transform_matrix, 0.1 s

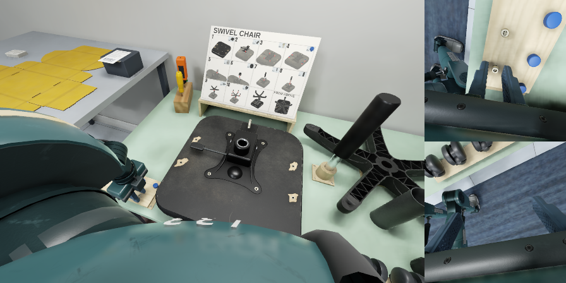R 268 -422 250, -1 0 -100, 0 -100 0, 110. L 192 387 31, 0 0 -100, 98 20 0, 22. Base. Head 32 48. Camera 96 41 586, 57 35 -74, 52 -85 0
right matrix: 1.000 -0.001 -0.011 0.268 -0.001 -1.000 0.000 -0.422 -0.011 0.000 -1.000 0.250; gripper: 0.110
left matrix: -0.199 0.980 0.001 0.192 0.980 0.199 -0.001 0.387 -0.001 0.000 -1.000 0.031; gripper: 0.022
base: 0.000 0.000 0.000
head: 0.552 0.837

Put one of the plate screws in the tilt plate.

left matrix: -0.199 0.980 0.001 0.194 0.980 0.199 -0.001 0.387 -0.001 0.001 -1.000 0.031; gripper: 0.000
